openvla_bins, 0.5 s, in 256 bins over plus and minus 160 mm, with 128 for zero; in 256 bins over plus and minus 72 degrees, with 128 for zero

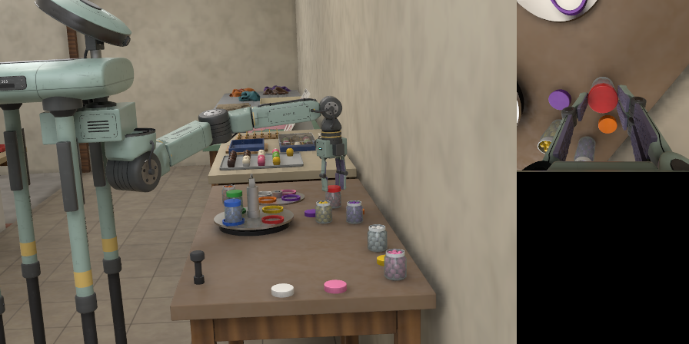R 237 39 2067, 5 98 20, 88 -14 46, 47. Base. Camera 539, -5 -98 -20

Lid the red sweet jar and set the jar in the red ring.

127 112 125 128 128 128 81 128 128 128
